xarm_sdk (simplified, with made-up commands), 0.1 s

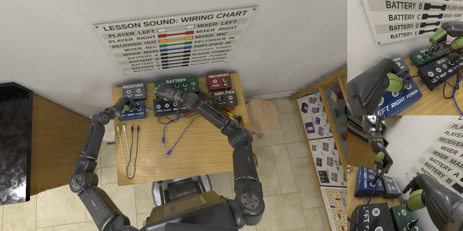R 629 -11 959, 32 36 -88, 60 64 48, 6, tips 15 32 124, 15 62 125, 7 44 74, -10 40 66, -22 39 59. L 611 126 914, -19 -59 -79, -95 31 0, 0, tips 15 -38 125, 16 -53 126, 6 -44 68, -10 -42 60, -21 -41 55. Base. Camera 283 -8 1965, 21 -5 -98, -26 -96 0
right.set_servo_cartesian([629.4, -11.0, 958.5, 151.2, -0.8, 137.2])
right.set_gripper_position(53)
right.move_thumb(15.0, 31.8, 124.2)
right.move_index(15.4, 61.7, 125.2)
right.move_middle(6.5, 43.8, 74.4)
right.move_ring(-9.9, 40.1, 66.2)
right.move_little(-21.5, 39.3, 59.4)
left.set_servo_cartesian([611.1, 126.2, 914.4, -179.6, -38.3, -108.3])
left.set_gripper_position(0)
left.move_thumb(15.2, -38.2, 125.3)
left.move_index(16.4, -52.7, 125.8)
left.move_middle(6.5, -44.1, 67.7)
left.move_ring(-10.1, -41.6, 60.4)
left.move_little(-21.3, -40.6, 54.6)
base.move(0.0, 0.0, 0.0)

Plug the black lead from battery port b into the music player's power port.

right.set_servo_cartesian([630.2, -10.9, 958.0, 151.3, -0.8, 137.2])
right.set_gripper_position(52)
right.move_thumb(14.9, 31.7, 124.8)
right.move_index(15.6, 61.8, 125.9)
right.move_middle(6.5, 43.7, 74.4)
right.move_ring(-9.9, 40.2, 66.4)
right.move_little(-21.3, 39.3, 59.4)
left.set_servo_cartesian([607.5, 125.5, 898.5, -180.5, -37.8, -108.2])
left.move_thumb(16.0, -49.9, 122.3)
left.move_index(18.1, -43.1, 122.9)
left.move_middle(6.5, -44.1, 67.1)
left.move_ring(-10.3, -41.1, 59.7)
left.move_little(-21.5, -40.6, 53.9)
